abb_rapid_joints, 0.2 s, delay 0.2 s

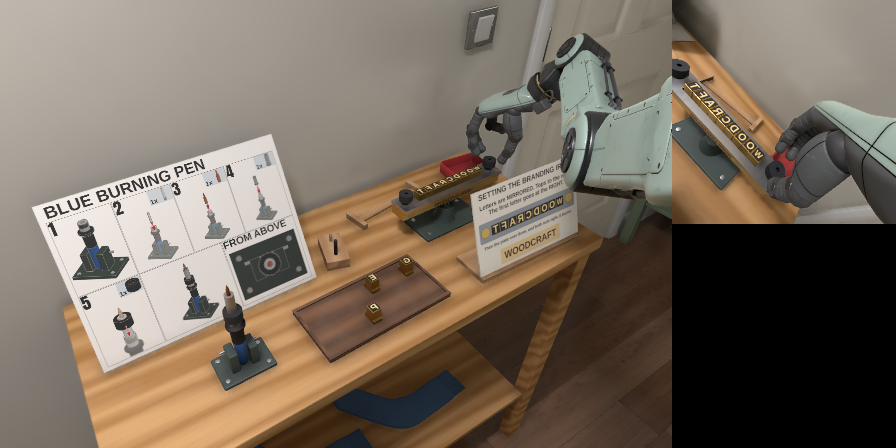R joints 31 49 46 33 -77 -64, 758 -266 958, 0 0 -100, 86 51 0, 37, tips 19 28 149, 31 84 150, 8 84 150, -13 48 80. Torso joints 716. Base. Camera -63 294 1532, 75 -19 -63, -26 -96 -2
MoveAbsJ [30.7,49.4,45.6,32.9,-77.4,-63.8], vmax, fine, tool0;
g_MoveTo 36.8;
Set_thumb [19.4,28.2,148.8];
Set_index [30.6,84.2,150.1];
Set_middle [8.2,84.2,149.8];
Set_ring [-13.4,48.5,79.7];
Set_torso [715.9];
Set_base [0.0,0.0,0.0];

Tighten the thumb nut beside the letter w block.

MoveAbsJ [30.8,50.0,42.1,33.6,-75.5,-66.3], vmax, fine, tool0;
g_MoveTo 37.0;
Set_thumb [19.5,28.0,148.9];
Set_index [30.5,84.1,150.2];
Set_middle [7.5,84.3,150.1];
Set_ring [-13.3,48.9,79.5];
Set_base [-0.1,0.0,0.0];
